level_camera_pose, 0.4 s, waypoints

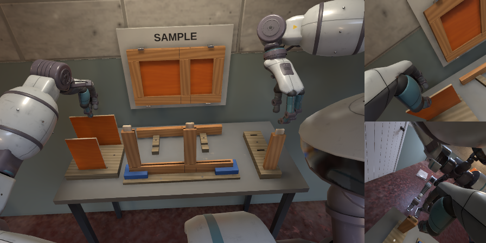R 308 417 606, 0 100 0, 17 0 -99, 38, tips 21 29 153, 30 87 154, 6 87 155. L -372 485 756, 0 100 9, 3 9 -100, 25, tips 21 -35 153, 30 -81 155, 6 -81 154. Base. Camera 705, -1 59 81, 100 3 0
R577604402500600500517500401038t500500500i500500500m500500500 L407621439500600509503509400025t500500500i500500500m500500500 B500500500

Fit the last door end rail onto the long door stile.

R581626401500600500504500400038i500499500m500499500
